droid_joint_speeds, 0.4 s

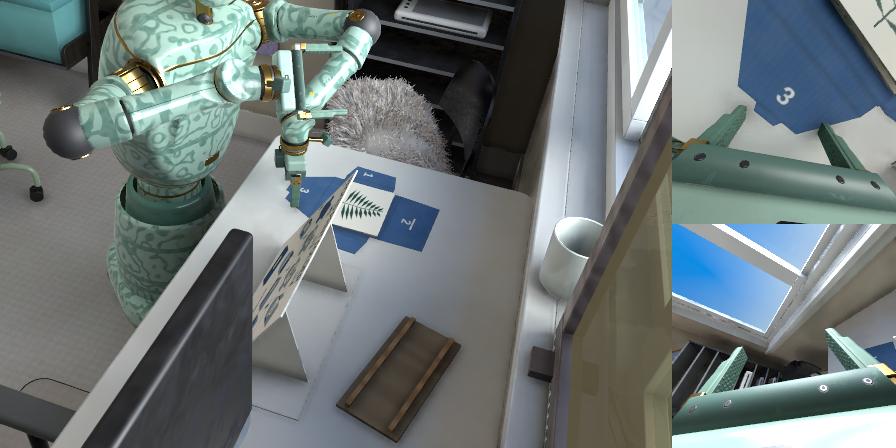R joints 146 63 -103 122 74 -19 100, 581 -126 427, 68 73 -5, 44 -46 -77, 110. L joints 124 7 -117 113 115 -71 162, 419 -6 13, 0 -1 -100, 65 -76 1, 100. Torso joints 151. Base. Camera 1115 -1160 1065, -33 68 -65, 86 50 9

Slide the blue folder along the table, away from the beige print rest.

[0.07, 0.03, -0.06, 0.13, 0.72, -0.54, -0.20, 0.00, 0.00, 0.00, 0.00, 0.00, 0.00, 0.00, 0.00, 0.09, 0.000, 0.000, 0.000, 0.000]
